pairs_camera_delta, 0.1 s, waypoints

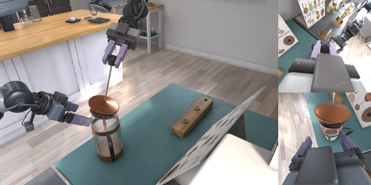R -201 75 707, 60 31 73, 62 39 -68, 94. L -84 -96 630, -34 87 -35, -94 -32 12, 28. Base. Camera 636, -6 -85 -53

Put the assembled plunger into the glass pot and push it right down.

R: position x=+0 y=+0 z=+1 rotation rx=+0.0 ry=+0.0 rz=+0.0 | L: position x=+0 y=-1 z=+1 rotation rx=+0.0 ry=+0.1 rz=+0.5 grip=-12 | base forward=+0 left=+0 turn_left=+0.0
